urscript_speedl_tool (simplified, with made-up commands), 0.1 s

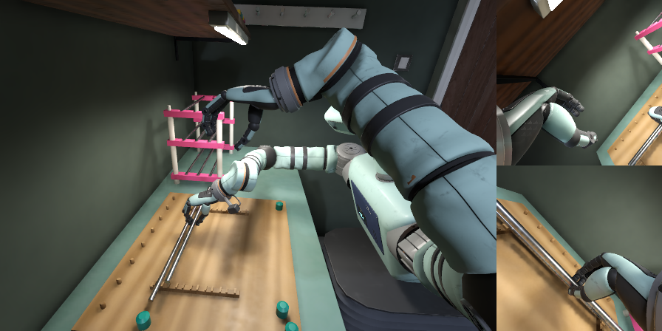R -137 439 540, -21 98 2, -98 -21 7, 8, tips 12 32 105, 18 53 106, 4 52 105. L -35 127 387, -41 90 10, 88 43 -21, 40, tips 13 -11 105, 17 -64 105, 4 -65 106. Base. Camera 512, 2 42 91, 100 -4 0

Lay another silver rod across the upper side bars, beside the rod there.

right: speedl(in_tool([-0.143, -0.053, -0.143, 0.00, 0.00, 0.00]), a=5)
right: rq_move(255)
right: set_thumb([0.000, 0.000, 0.000])
right: set_index([0.000, 0.000, 0.000])
right: set_middle([0.000, 0.000, 0.000])
left: speedl(in_tool([0.000, 0.000, 0.000, 0.00, 0.00, 0.00]), a=5)
left: rq_move(127)
left: set_thumb([0.000, 0.000, 0.000])
left: set_index([0.000, 0.000, 0.000])
left: set_middle([0.000, 0.000, 0.000])
set_base([0.000, 0.000, 0.00])
